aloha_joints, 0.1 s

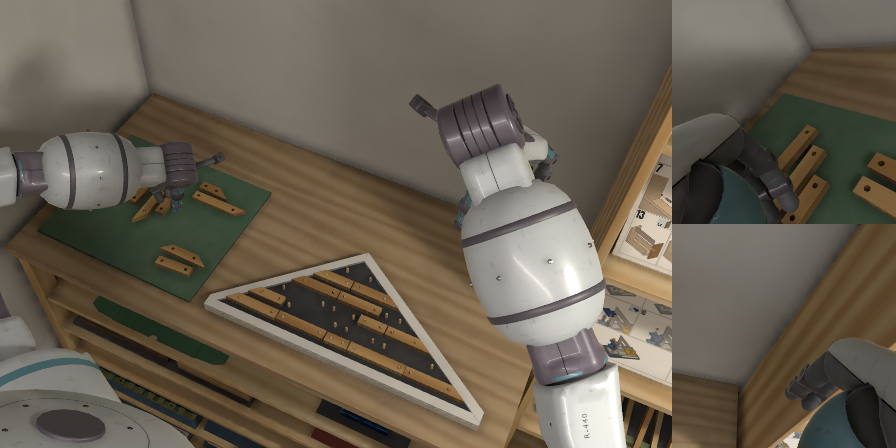R joints 108 16 -60 88 60 -107 60, 716 60 568, 0 0 -100, 100 0 0, 119, tips 21 -14 152, 30 130 154, 6 130 155. L joints 79 89 -89 101 50 -82 111, 492 748 80, -1 0 -100, -1 -100 0, 26, tips 22 -35 154, 33 -81 155, 10 -81 155. Torso joints 554. Base. Camera 54 -342 1391, 41 48 -78, 78 -62 3
[1.382, 1.550, -1.549, 1.757, 0.867, -1.433, 1.934, 0.22, 0.022, -0.035, 0.154, 0.033, -0.081, 0.155, 0.010, -0.081, 0.155, 1.891, 0.281, -1.049, 1.535, 1.049, -1.876, 1.044, 1.00, 0.021, -0.014, 0.152, 0.030, 0.130, 0.154, 0.006, 0.130, 0.155, 0.554, 0.000, 0.000, 0.000]

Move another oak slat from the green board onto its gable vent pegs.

[1.399, 1.510, -1.574, 1.581, 0.918, -1.453, 1.979, 0.22, 0.022, -0.034, 0.153, 0.033, -0.081, 0.155, 0.010, -0.081, 0.155, 1.889, 0.281, -1.050, 1.533, 1.050, -1.876, 1.044, 1.00, 0.021, -0.014, 0.152, 0.030, 0.130, 0.154, 0.006, 0.130, 0.155, 0.555, 0.000, 0.000, 0.000]
